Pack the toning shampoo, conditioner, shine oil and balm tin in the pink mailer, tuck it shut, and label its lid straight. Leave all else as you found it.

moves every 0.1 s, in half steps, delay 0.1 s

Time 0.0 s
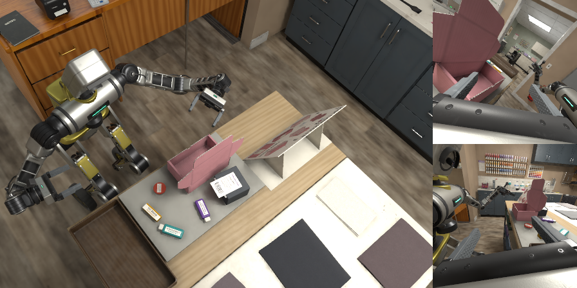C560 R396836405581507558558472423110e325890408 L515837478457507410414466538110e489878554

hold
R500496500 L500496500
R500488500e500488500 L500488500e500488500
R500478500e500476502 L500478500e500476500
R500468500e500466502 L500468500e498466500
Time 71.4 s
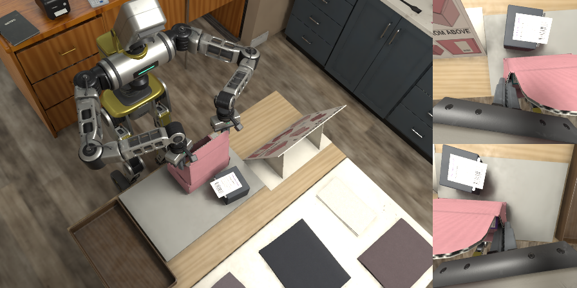C560 R497836418514598485440496420002e421793405 L539835454512598484411503454002e561795527

R498508518493532485500 L484508505484468495500
R496510520491530483500 L481512506480470494500
R494514522488526481500 L481516510479474492500
R490518521484518479500 L481520514477482488500
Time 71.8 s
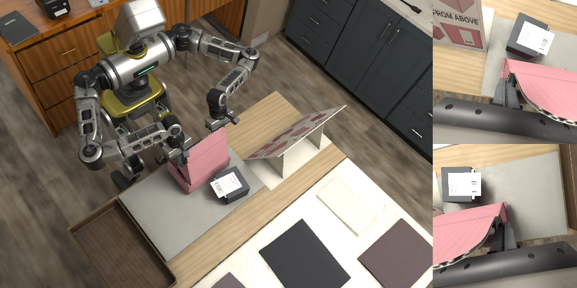C560 R496838422521594474423500436002e420796405 L535837455521594475424500435002e562797529

R486522523480510476500 L480524518475490484500
R484526523478504478500e488514499 L480528520473496482500e502518520
R484530521476502478500 L482530521476498480500e501518514
R484532519476500480500 L484534519476500480500
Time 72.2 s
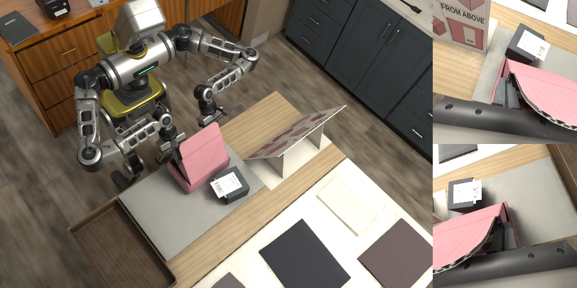C560 R494842426535583457419504442002e418799405 L532842458537583457428496430002e562801533

R485532515476498480500 L487534517476502480500
R489528513477498482500 L489530513479502482500
R491524509481500486500e509520507 L489526509483500485500e499504488
R493522509485500487500e516506505 L487524507485502487500e500446458
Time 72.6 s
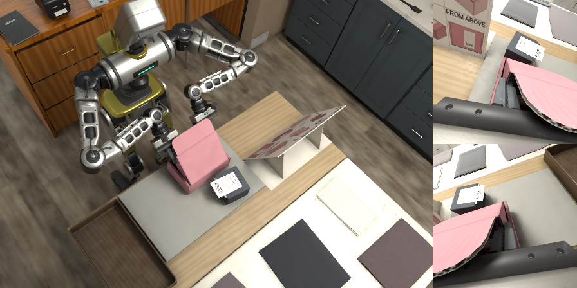C560 R491849430547567443420505440002e419806406 L529848461548567443427494432002e561806534

R497520512487498489500e536468503 L478524502489504491500e491394413
R497518508489496491500e558432505 L488522503493504491500e467362387
R501516510491496493500e575418514 L496522506495504492500e442366383
R499514506488498495500e584418529 L499518506495502490500e419396385
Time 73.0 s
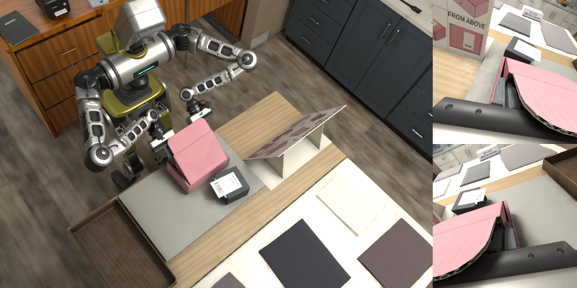C560 R489853431554555436421506439002e430795407 L527853463553555436426493433002e555782513

R500514502488498495500e579434535 L502514504495502490500e429442414
R502512500490498495500e563454533 L502512502495500490500e458488448
R502504498496498500500e534468521 L502504500500500496500e487500487
R504494498503498506500e502470504 L504496498506500502500e511490515
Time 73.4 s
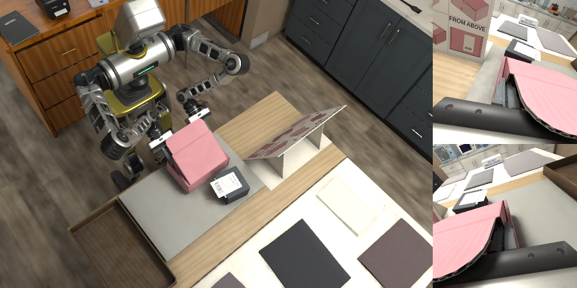C560 R489856431557547433422505438002e442784414 L527855463557547433425496434002e545776500

R504484496513500513500 L506486497515502511500e524466544
R506476495518498520500 L508478497521502516500e531454563
R509472491520498522500 L511474493525502518500e534458575
R509470491520498522500 L511474493525502516500e530468573
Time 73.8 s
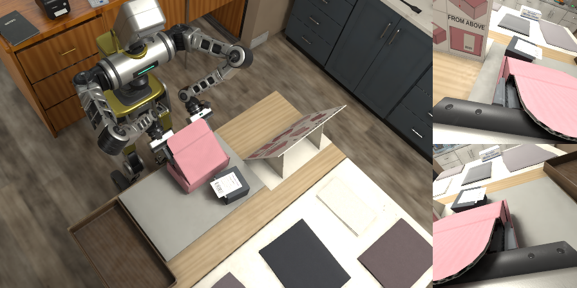C560 R489853431552558438422503437002e438777412 L528852463552558438425497434002e549770509

R509474493517498517500 L509478493519502514500e519480556
R506482495511500511516 L507484493511500511516e513490537
R504490496506500504500 L504490494505500506500e506496519
Le503500506
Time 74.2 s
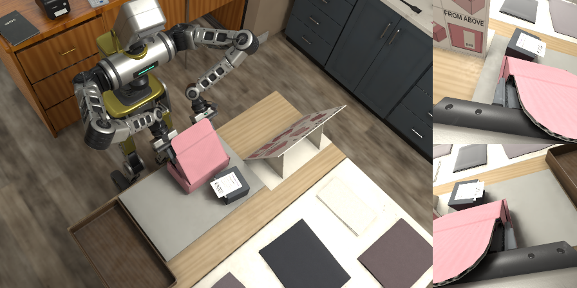C560 R491848429544573447423501437007e429768411 L529848462544573448424499434008e554764521

hold
hold
hold
hold
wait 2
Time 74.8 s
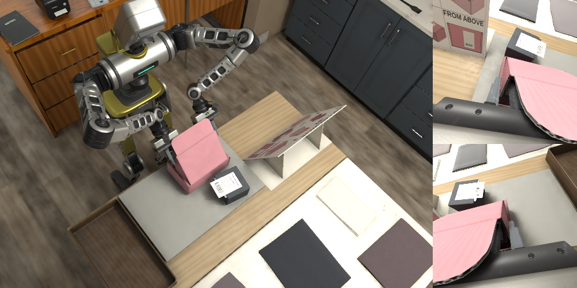C560 R491847429544573448423501437018e429767411 L530847461544573448424499435018e554764522

hold
R487482515 L489482513e507506515
R478464528502500500500 L484462527e513498533
R479460530512502497500 L505450531503502506500
R486470527522504496500 L532448521507504515508e523486612
